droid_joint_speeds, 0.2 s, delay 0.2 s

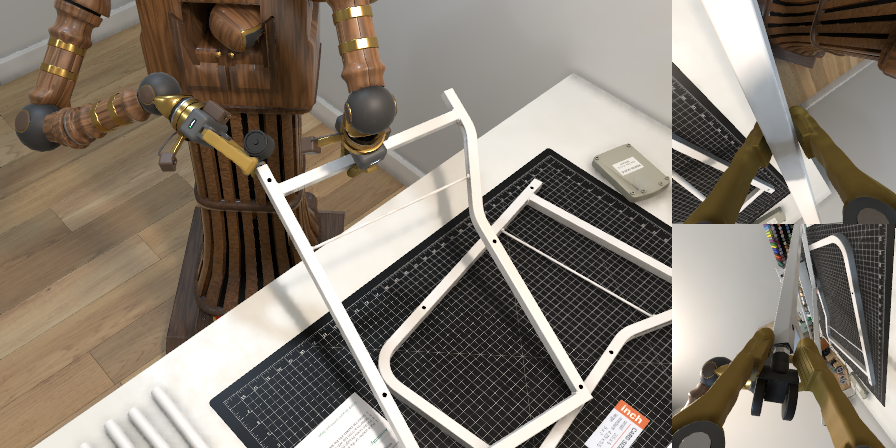R joints 44 22 123 127 19 50 161, 441 86 1007, 58 79 -18, -58 25 -78, 21. L joints 144 -7 -13 101 17 -69 104, 393 249 975, -39 -11 -91, -76 -52 39, 10. Torso joints 350. Camera 1299 252 1878, -65 -2 -76, -5 100 1

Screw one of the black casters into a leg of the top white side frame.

[1.16, 0.12, -0.65, -0.20, 0.99, 0.10, -1.31, 0.79, 0.00, 0.00, 0.00, 0.01, 0.00, 0.01, 0.00, 1.00, 0.000]
